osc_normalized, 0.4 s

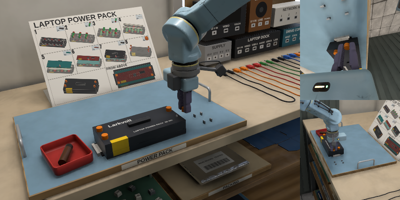R 439 173 80, -1 0 -100, -100 2 1, 14. Base. Camera -128 552 416, 82 -40 -42, -47 -88 -6

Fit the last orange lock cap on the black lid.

[-0.003, 0.127, 0.018, 0.000, 0.000, 0.000, 1.00, 0.000, 0.000, 0.000]
